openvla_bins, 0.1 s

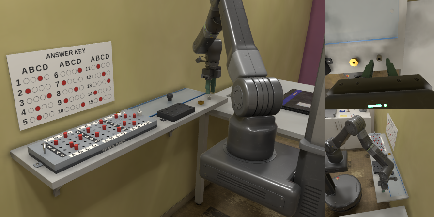R 242 -90 1495, -1 93 36, 65 -26 71, 35. Base. Camera 498, 1 -93 -36

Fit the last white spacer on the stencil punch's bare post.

128 135 130 128 128 128 80 128 128 128
